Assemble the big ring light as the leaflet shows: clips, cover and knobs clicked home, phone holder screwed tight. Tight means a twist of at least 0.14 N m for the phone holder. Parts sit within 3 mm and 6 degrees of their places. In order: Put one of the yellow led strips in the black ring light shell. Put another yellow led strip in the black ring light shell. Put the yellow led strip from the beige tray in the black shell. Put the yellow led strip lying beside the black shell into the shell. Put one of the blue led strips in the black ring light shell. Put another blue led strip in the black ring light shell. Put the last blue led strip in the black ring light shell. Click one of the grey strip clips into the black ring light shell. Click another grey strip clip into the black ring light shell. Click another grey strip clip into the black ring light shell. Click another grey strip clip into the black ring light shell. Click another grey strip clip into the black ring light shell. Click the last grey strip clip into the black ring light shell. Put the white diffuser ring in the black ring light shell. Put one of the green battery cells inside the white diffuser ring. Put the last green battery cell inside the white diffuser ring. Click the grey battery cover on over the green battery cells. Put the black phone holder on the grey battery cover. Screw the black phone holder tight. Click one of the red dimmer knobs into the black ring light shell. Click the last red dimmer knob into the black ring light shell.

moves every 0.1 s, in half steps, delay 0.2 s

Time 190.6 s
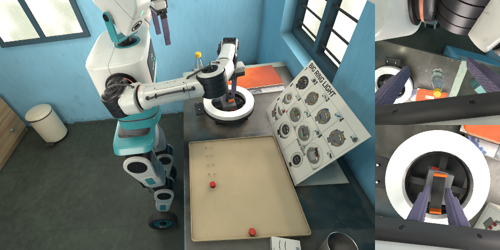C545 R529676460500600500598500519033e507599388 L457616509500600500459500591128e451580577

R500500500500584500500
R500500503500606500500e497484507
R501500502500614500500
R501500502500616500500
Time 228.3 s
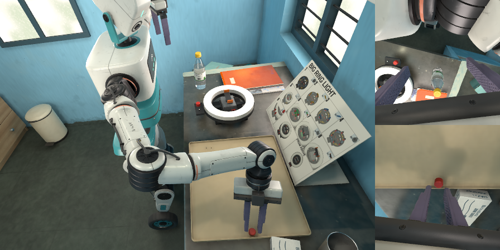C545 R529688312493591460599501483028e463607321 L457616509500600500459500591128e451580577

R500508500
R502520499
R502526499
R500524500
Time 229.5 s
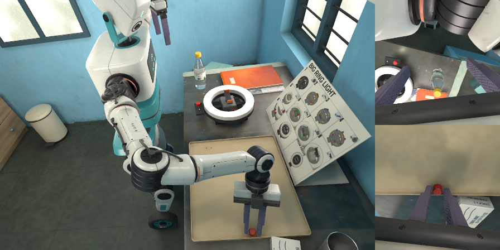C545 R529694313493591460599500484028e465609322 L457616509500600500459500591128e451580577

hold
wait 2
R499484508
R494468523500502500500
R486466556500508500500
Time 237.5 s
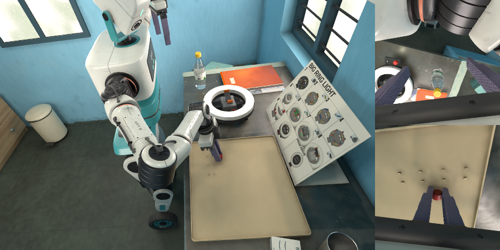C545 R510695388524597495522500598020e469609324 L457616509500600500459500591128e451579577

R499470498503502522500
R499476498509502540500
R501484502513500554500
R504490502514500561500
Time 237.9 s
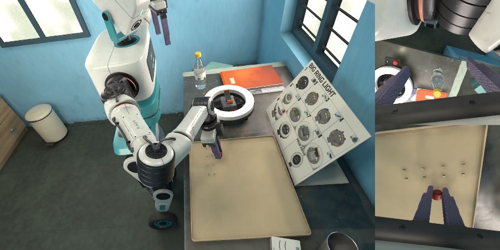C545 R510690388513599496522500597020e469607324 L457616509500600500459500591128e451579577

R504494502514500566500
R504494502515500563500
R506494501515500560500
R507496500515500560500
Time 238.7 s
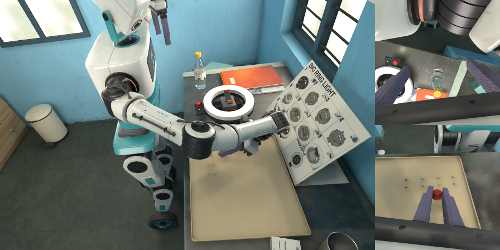C545 R512687389429569516522499598020e493615346 L457616509500600500459500591128e451579577

R494514499504500519500e530506560
R497516500502500513500e526496562
R504518499e518500546
R504520499498500501517e506512525
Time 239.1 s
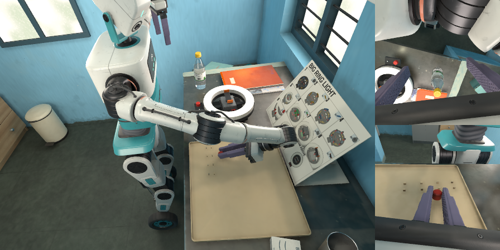C545 R511690389416550520522499598020e501621362 L457616509500600500459500591128e451580577

R499516498e500512510
hold
hold
hold
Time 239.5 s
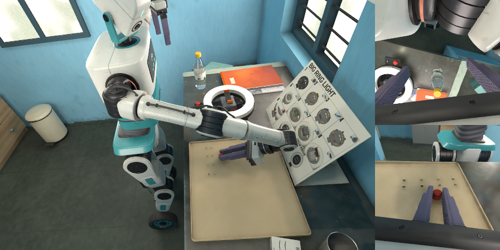C545 R511693389415549519522500598020e504623369 L457616509500600500459500591128e451580577

hold
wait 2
R500484500500500500507
R500470500499500496533
R499472498496500481500e487438443
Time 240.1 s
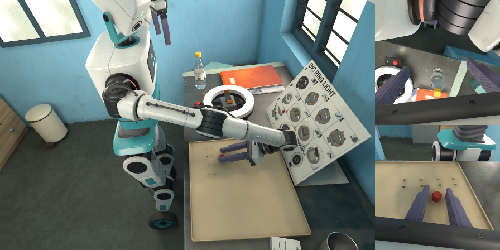C545 R511693389415549519522500598037e503623369 L457616509500600500459500591128e451580577

R499482498491500467500e468428420
R500488500489500454500e451430405
R503490500488500445500e438436404
R504488499487500443500e435442418
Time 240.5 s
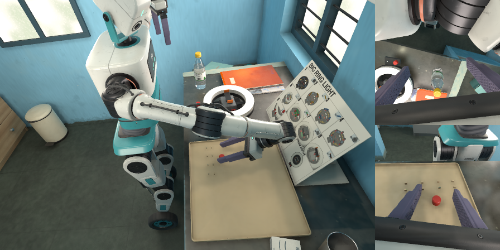C545 R511688388422561517522501598070e500611358 L457616509500600500459500591128e451580577

R503488500487500443500e431458426
R501486502488500445500e431474433
R503484500488500445500
R503484498488500445500
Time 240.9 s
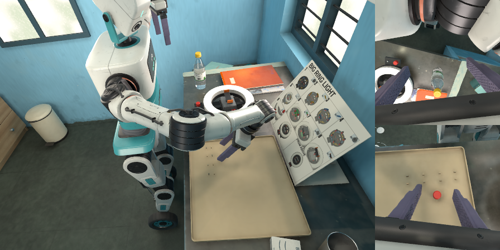C545 R512685388456589509522501598070e486599339 L457616509500600500459500591128e451580577

R503484498488500452500
R503490500492498471500
hold
R500502500500500500500
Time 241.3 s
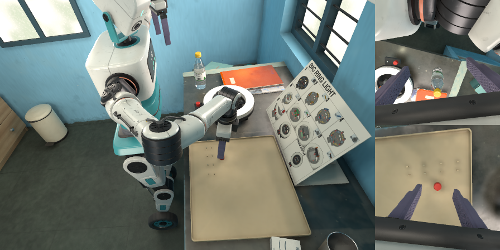C545 R513682388496600501523500597070e473595329 L457616509500600500459500591128e451580577

hold
R497500500
R499500498500500500460
R500500500500500500460
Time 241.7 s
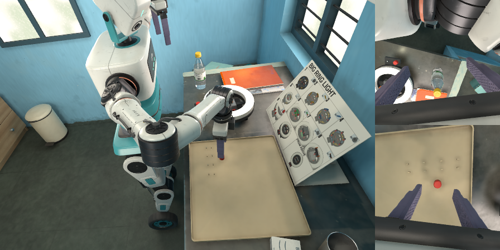C545 R513681388500600500522500598070e472595328 L457616509500600500459500591128e451580577

R498500501500500500460
R498498501500500500472
hold
hold
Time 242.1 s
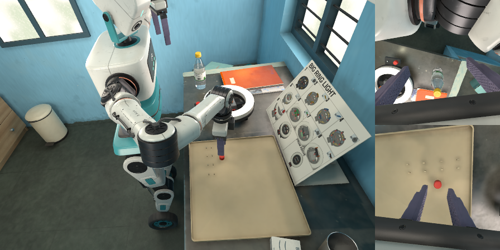C545 R513681388500600500522500598034e472595328 L457616509500600500459500591128e451580577

R500504500
R500522500
R500540500
R500538500
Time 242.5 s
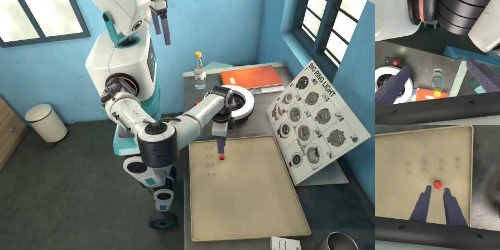C545 R513681388500600500522500598027e472595328 L457616509500600500459500591128e451580577

R500526500
R500514500
hold
hold
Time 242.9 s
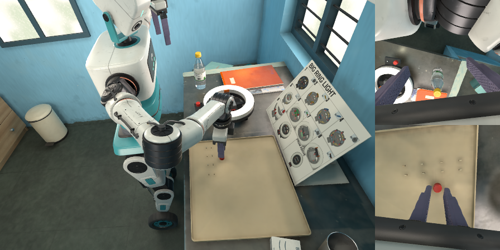C545 R513689388500600500522500598027e474598329 L457616509500600500459500591128e451580577

hold
R500512500
R501524502
R501528502
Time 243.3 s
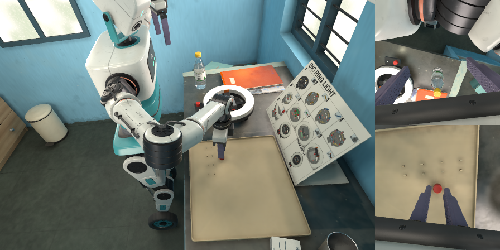C545 R513690388500600500522500598027e474598329 L457616509500600500459500591128e451580577

R500522500
R500512500
hold
hold
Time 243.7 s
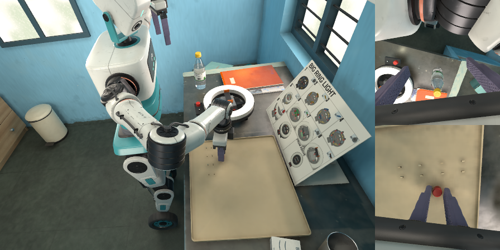C545 R513695389500600500522500598027e476600329 L457616509500600500459500591128e451580577

R500500500500500500473
hold
hold
hold
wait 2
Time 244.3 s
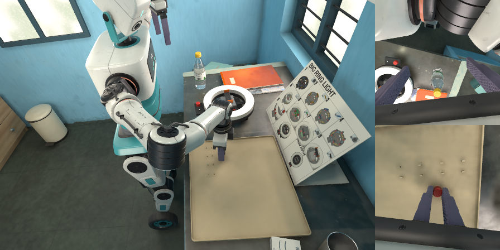C545 R513695389500600500522500598020e476600330 L457616509500600500459500591128e451580577

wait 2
R497482507
R494466519
R486460549500498500500
R475462579
R470464599500496500500
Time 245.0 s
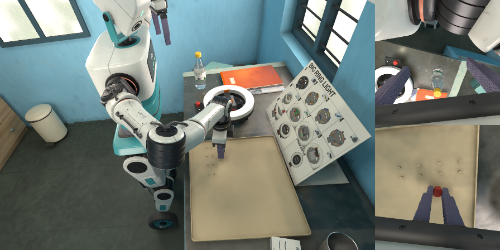C545 R512691391500600500522500597020e476599330 L457616509500600500459500591128e451580577

R465464610501496502500e561466572
R463466614501496502500e561462587
R466466615e555466593
R464466616503496500500e549472598
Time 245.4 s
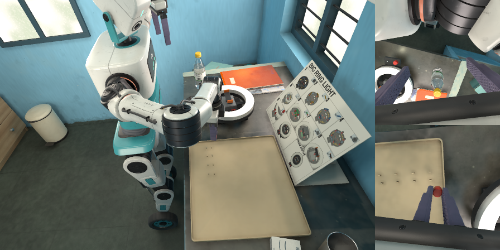C545 R506683411500600499520501598020e487592342 L457616509500600500459500591128e451580577

R464466613e539474597
R468472603503498500500e531482596
R473482590501498502500e522486587
R480496565
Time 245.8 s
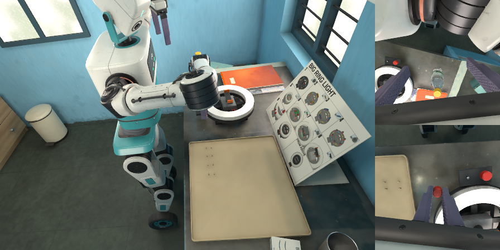C545 R498676436500600499517501598020e498585365 L457616509500600500459500591128e451580577

R489508540503498500500
R495508518
R501504504502500499500
R500500500
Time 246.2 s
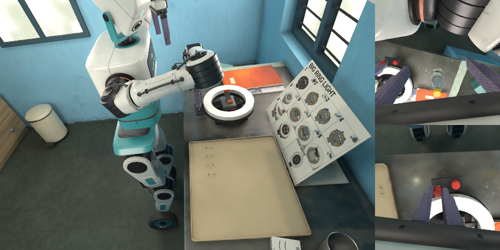C545 R493674451499600499516501599020e502584380 L457616509500600500459500591128e451580577

hold
hold
hold
R499510498
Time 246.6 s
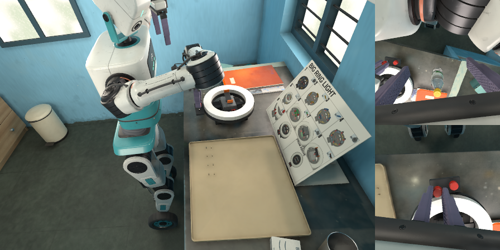C545 R493675451500600500516500599020e502584380 L457616509500600500459500591128e451580577

R499522498
R499526498
R500524500
R500524500
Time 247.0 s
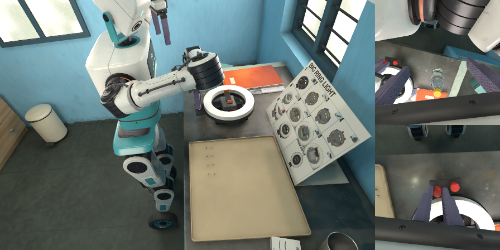C545 R492678451500600500516500599020e502585380 L457616509500600500459500591128e451580577

R500522500
R500514500
hold
hold
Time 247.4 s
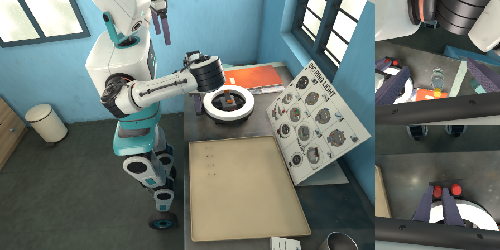C545 R492682451500600500516500599020e503588381 L457616509500600500459500591128e451580577

hold
R499502498
R499496498
hold
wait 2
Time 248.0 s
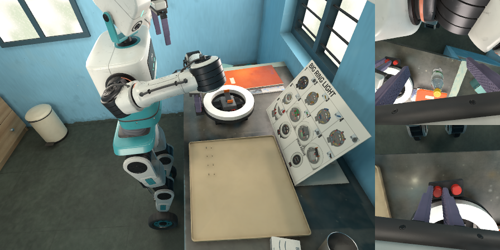C545 R492682451500600500516500599020e503588381 L457616509500600500459500591128e451580577

R500496500500500500515
R499496498500500500508
hold
hold
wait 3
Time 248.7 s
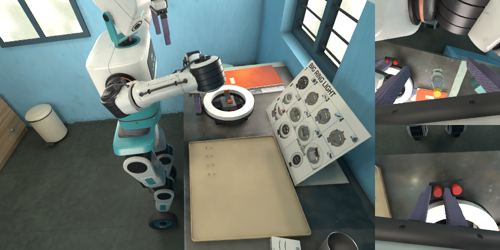C545 R492682451500600500516500599028e503588381 L457616509500600500459500591128e451580577

hold
R500480500
R502458499500500500505
R500436490
R498420477498500501519e476458463
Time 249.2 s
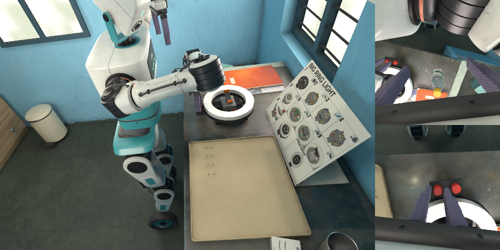C545 R492678451500600500516500599028e503587381 L457616509500600500459500591128e451580577

R497420446e467460435
R497430416500500500514e456474406
R496444397e447490390
R497456392498500501510e442504387
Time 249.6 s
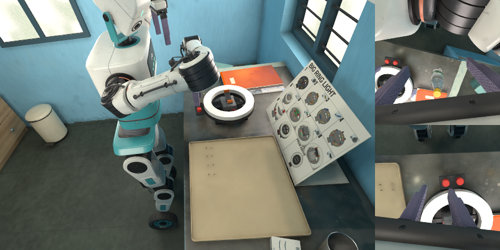C545 R492662442500600500516500599058e498579372 L457616509500600500459500591128e451580577

R496464397e439512399
R497468409498500501506e440516415
R497474429e452516438
R499482450e465510461
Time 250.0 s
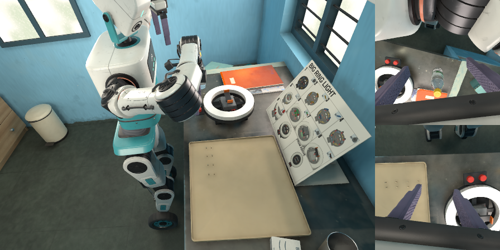C545 R492652420500600501516499599077e485579347 L457616509500600500459500591128e451580577

R499492474
hold
hold
hold
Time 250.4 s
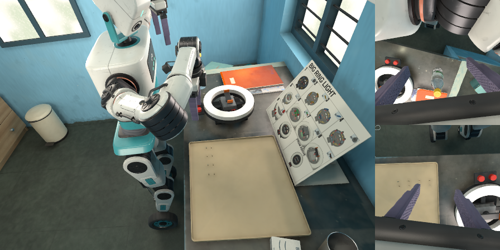C545 R491649411500600501516499599077e477582337 L457616509500600500459500591128e451580577

hold
hold
hold
hold
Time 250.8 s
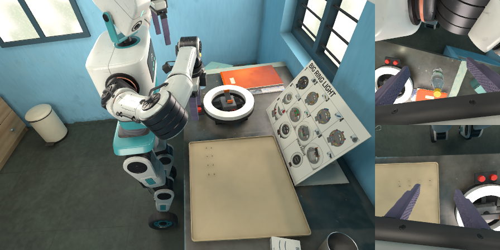C545 R491649411500600500516500599077e477582337 L457616509500600500459500591128e451580577

hold
hold
hold
hold
